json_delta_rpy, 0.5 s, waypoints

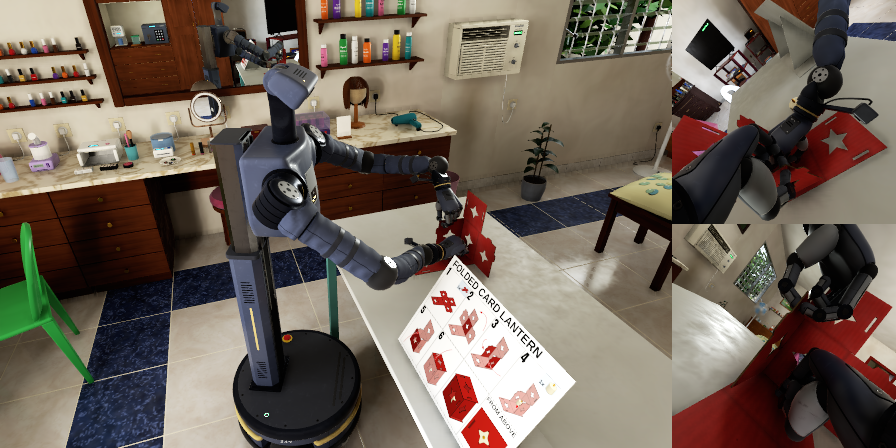R 617 159 10, 48 40 -78, 60 50 63, 0, tips 21 44 80, 17 47 124, 6 44 74, -10 40 66, -22 39 59. L 558 184 109, 1 -1 -100, -39 92 -1, 0, tips 18 -34 107, 20 -47 106, 6 -45 63, -10 -43 56, -22 -42 51. Base. Camera 331 -1147 917, -11 85 -52, 99 10 -3

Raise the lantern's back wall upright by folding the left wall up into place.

{"right": {"position": {"x": -5.3, "y": -7.2, "z": 11.4}, "rotation": {"roll": -0.4, "pitch": 0.4, "yaw": 0.0}, "thumb": {"thumb_x": 0.0, "thumb_y": 0.3, "thumb_z": -0.1}, "index": {"index_x": -1.3, "index_y": 4.4, "index_z": 1.5}, "middle": {"middle_x": -0.1, "middle_y": 0.2, "middle_z": -0.3}, "ring": {"ring_x": 0.1, "ring_y": 0.7, "ring_z": 0.5}, "little": {"little_x": -0.1, "little_y": 0.1, "little_z": 0.8}}, "left": {"position": {"x": -4.0, "y": -4.3, "z": -9.9}, "rotation": {"roll": 0.2, "pitch": 0.2, "yaw": 1.8}, "thumb": {"thumb_x": 0.9, "thumb_y": -17.0, "thumb_z": -11.0}, "index": {"index_x": 4.9, "index_y": 18.9, "index_z": -19.0}, "middle": {"middle_x": -0.1, "middle_y": 0.3, "middle_z": 0.6}, "ring": {"ring_x": -0.1, "ring_y": -0.2, "ring_z": -0.1}, "little": {"little_x": 0.1, "little_y": 0.0, "little_z": 0.8}}, "base": {"forward": 0.2, "left": 0.0, "turn_left": 0.0}}
